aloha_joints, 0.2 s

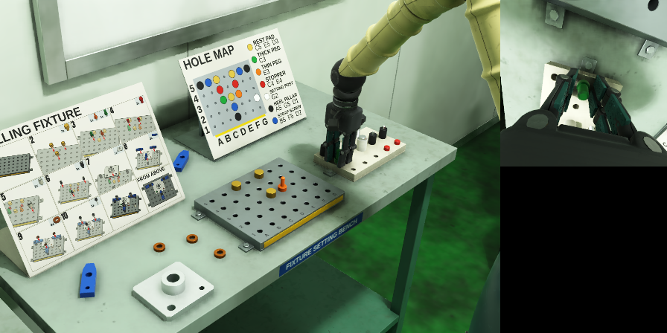R joints 154 13 -35 111 7 -40 -108, 572 -585 44, 0 0 -100, 91 -41 0, 30. Torso joints 480. Camera 290 883 913, 29 -80 -53, -93 -36 3
[2.693, 0.232, -0.605, 1.941, 0.120, -0.705, -1.884, 0.27, 0.480]

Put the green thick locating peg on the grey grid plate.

[2.694, 0.232, -0.606, 1.942, 0.120, -0.706, -1.885, 0.00, 0.480]
